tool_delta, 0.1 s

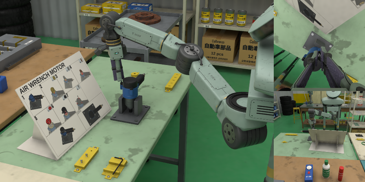R -87 729 1596, 11 99 -4, -21 7 97, 7. Base. Camera 905, -1 45 89, 100 1 0

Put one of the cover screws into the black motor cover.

R500500500
